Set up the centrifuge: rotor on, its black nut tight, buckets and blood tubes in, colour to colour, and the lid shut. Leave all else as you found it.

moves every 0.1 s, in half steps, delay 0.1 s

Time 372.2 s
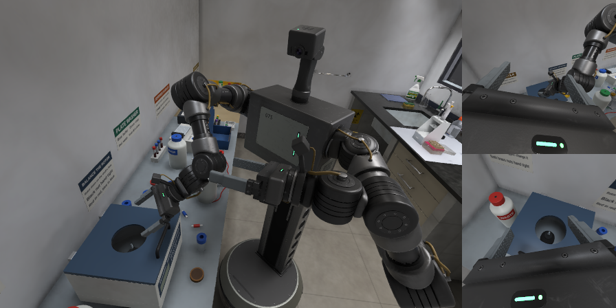C533 R438652376424559473455483588110e474564429 L502574348408507538538532587110e606616317

R499500502 B501497517
R497500503 L497498503 B501497512
B501497508
hold
hold
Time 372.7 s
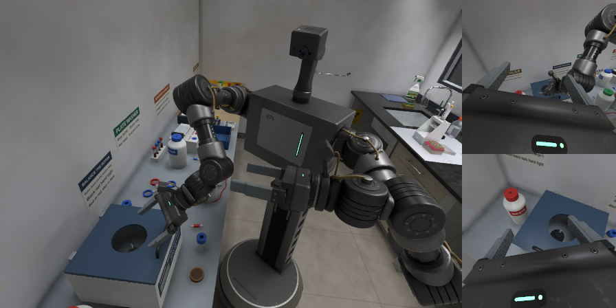C533 R444652368426559468450483585110e477564423 L510574344406507532533532589110e616616319

R507488512505486504500 B500500500
R514480523513474506500
R520490531516466509500e469480527
R522510533516464509500e462502522
R519528535518462509500
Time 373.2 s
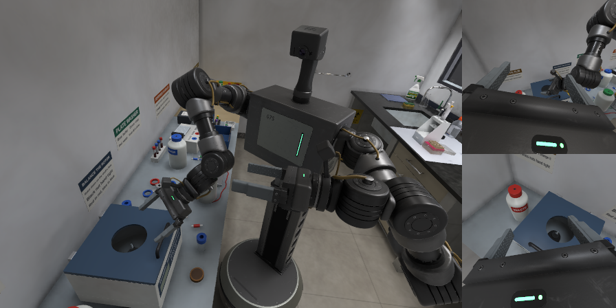C533 R447649371429559462439475575110e474560426 L510574344406507532533532589110e616616319

R518532532518462509500
R520534531518464509500
R524534532517464507460e457526519
R523536534517464507460e450532523
R521538535516464509460e445542526
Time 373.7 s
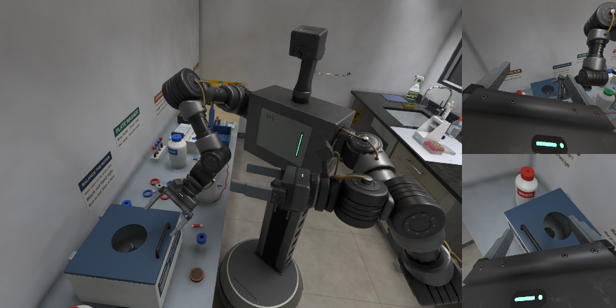C533 R452657379439561449422460547109e466563430 L510574344406507532533532589110e616616319

R519542535518462509460e444548529
R520540533516464509460e439550537
R519534528515468506460e443548540
R517528521511476505472e455538533
R509514513505486504500
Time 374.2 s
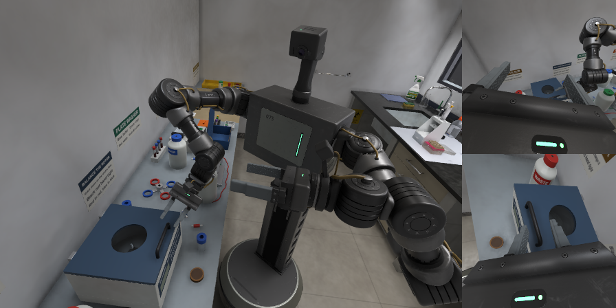C533 R457667388451564441415449515037e452574438 L510574344406507532533532589110e616616319

R505506506
hold
hold
hold
R488516484501498498500e469534527
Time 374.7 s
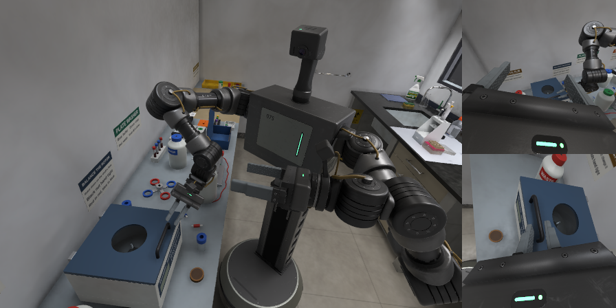C533 R458669389453565440415447509023e449577440 L510574344406507532533532589110e616616319

R475532470502498499500e452560544
R467542463
R469540464
R478532469
R488522478
